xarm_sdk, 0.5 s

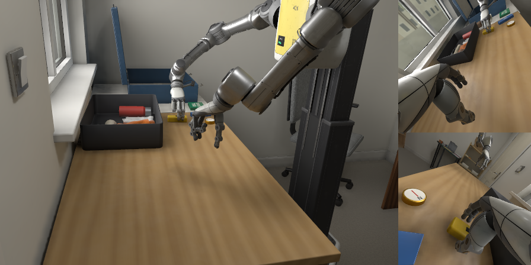R 492 -323 27, 1 17 -99, 15 97 17, 56, tips 13 15 134, 26 87 135, 7 87 135, -11 43 71. L 518 283 152, 0 0 -100, -56 83 0, 69, tips 12 -8 134, 26 -93 135, 7 -94 136, -11 -44 71. Base. Camera 789 1218 551, -23 -90 -36, -97 23 5
right.set_servo_cartesian([491.9, -323.1, 26.6, 170.4, -0.6, 171.5])
right.set_gripper_position(461)
right.move_thumb(12.7, 14.7, 134.0)
right.move_index(25.9, 86.9, 135.3)
right.move_middle(6.8, 87.5, 135.1)
right.move_ring(-10.8, 43.5, 71.2)
left.set_servo_cartesian([518.0, 282.9, 152.2, 179.9, 0.3, -145.6])
left.set_gripper_position(565)
left.move_thumb(11.6, -8.3, 134.2)
left.move_index(26.0, -93.3, 135.3)
left.move_middle(7.3, -93.6, 135.5)
left.move_ring(-10.8, -43.7, 71.4)
base.move(0.0, 0.0, 0.0)

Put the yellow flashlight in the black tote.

right.set_servo_cartesian([492.1, -323.1, 24.2, 170.0, -0.2, 171.3])
right.set_gripper_position(354)
right.move_thumb(13.2, 21.8, 133.5)
right.move_index(25.4, 83.1, 135.3)
right.move_middle(6.8, 83.0, 134.6)
right.move_ring(-10.8, 43.3, 70.7)
left.set_servo_cartesian([518.0, 283.0, 152.1, 179.9, 0.2, -145.6])
left.set_gripper_position(568)
left.move_thumb(12.2, -8.6, 134.2)
left.move_index(26.0, -93.5, 135.3)
left.move_middle(7.2, -93.8, 135.6)
left.move_ring(-10.8, -43.7, 71.5)
base.move(0.0, 0.2, 0.0)
